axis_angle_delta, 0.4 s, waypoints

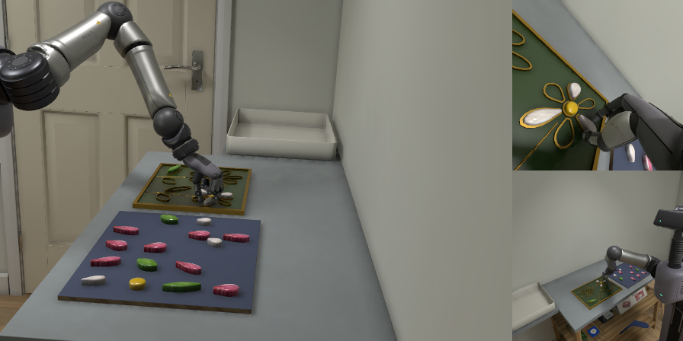R 293 -473 23, 0 0 -100, 17 -98 0, 10, tips 13 23 104, 13 54 105, 5 38 53, -9 36 47. Base. Camera -894 -1115 520, 87 38 -30, 42 -91 5

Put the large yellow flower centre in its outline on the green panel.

position: 0.0 0.0 1.4; gripper: 1.1; thumb: 0.0 0.0 0.0; index: 0.0 0.2 0.0; middle: 0.0 -0.2 0.7; ring: 0.0 -0.1 0.6
base: 0.0 0.0 0.0
